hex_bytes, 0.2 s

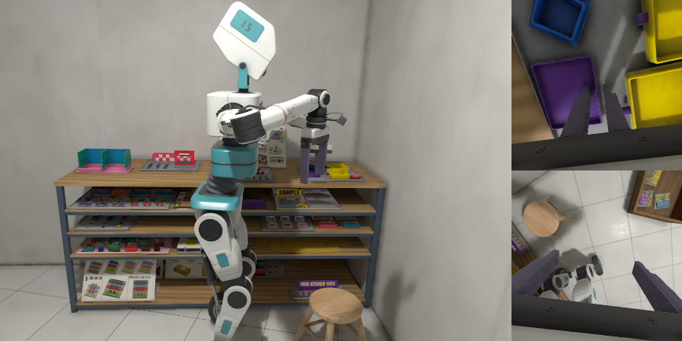R 204 325 1181, 0 100 0, -54 0 -84, 128. L 388 544 2055, 0 100 0, 100 0 -1, 22. Base. Camera 565, 1 26 97, 100 -2 0

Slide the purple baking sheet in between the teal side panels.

800800800800800800000800800800800800800FFF800800800
